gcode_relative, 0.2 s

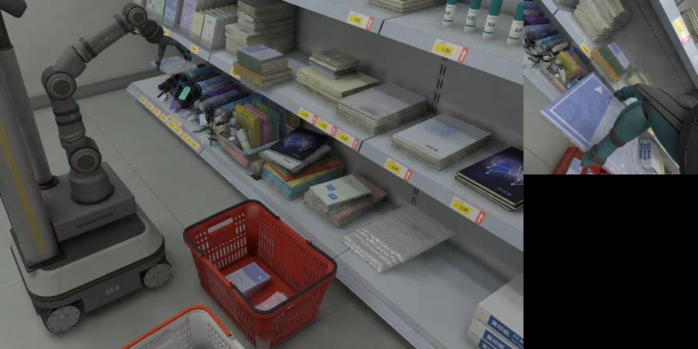R 418 -10 771, 3 -7 -100, 100 -1 3, 81, tips 13 -18 99, 18 95 101, 4 95 103. Base. Camera -240 -1470 1378, 48 68 -56, 82 -58 0

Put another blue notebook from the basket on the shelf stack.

M100 (base) 0.6 26.4 -0.2
